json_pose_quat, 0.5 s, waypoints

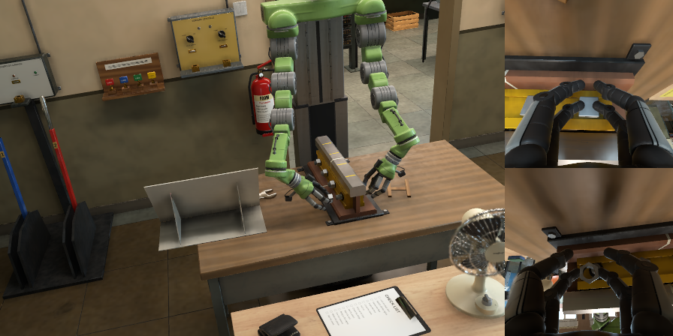R 604 -194 71, 2 71 -70, -99 8 6, 44, tips 19 -30 146, 18 30 146, -18 20 149, -18 -21 150. L 593 -9 63, 0 -59 -81, 100 0 0, 11, tips 18 14 147, 18 -14 147, -18 -14 147, -18 14 147. Base. Camera 2098 -610 1099, -87 9 -48, 16 98 -12
{"right": {"position": [0.604, -0.194, 0.071], "rotation": [0.264, -0.617, 0.687, 0.279], "gripper": 0.044, "thumb": [0.019, -0.030, 0.146], "index": [0.018, 0.030, 0.146], "middle": [-0.018, 0.020, 0.149], "ring": [-0.018, -0.021, 0.150]}, "left": {"position": [0.593, -0.009, 0.063], "rotation": [0.218, 0.673, 0.672, -0.219], "gripper": 0.011, "thumb": [0.018, 0.014, 0.147], "index": [0.018, -0.014, 0.147], "middle": [-0.018, -0.014, 0.147], "ring": [-0.018, 0.014, 0.147]}, "base": [0.000, 0.000, 0.000]}

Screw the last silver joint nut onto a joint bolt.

{"right": {"position": [0.594, -0.182, 0.057], "rotation": [0.270, -0.654, 0.652, 0.273], "middle": [-0.018, 0.007, 0.145], "ring": [-0.018, -0.006, 0.145]}, "left": {"position": [0.593, -0.014, 0.062]}, "base": [0.000, 0.000, 0.001]}
